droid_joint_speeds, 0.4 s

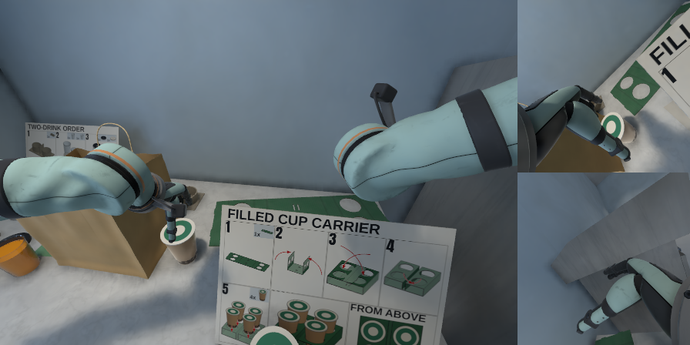R joints 154 52 -132 119 111 -127 -101, 556 -250 396, 94 -25 -22, -26 -97 0, 81, tips 13 -11 103, 18 89 104, 3 89 105. L joints 101 81 -75 130 94 -89 104, 493 198 224, 1 0 -100, -100 0 -1, 61, tips 13 11 103, 13 -89 104, 5 -36 63. Torso joints 175. Base. Head 4 22. Camera 200 8 549, 82 6 -56, 7 -100 -1

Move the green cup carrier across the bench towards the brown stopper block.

[0.01, 0.00, 0.00, 0.01, 0.01, 0.00, 0.01, 0.00, 0.000, 0.000, 0.000, 0.000, 0.000, 0.000, 0.000, 0.000, 0.000, 0.03, -0.43, -0.03, -0.62, -0.02, -0.05, -0.09, 0.54, 0.000, -0.039, -0.023, -0.001, 0.041, -0.026, 0.000, 0.000, 0.000, 0.000, 0.000, 0.000, 0.000, 0.00, 0.00]
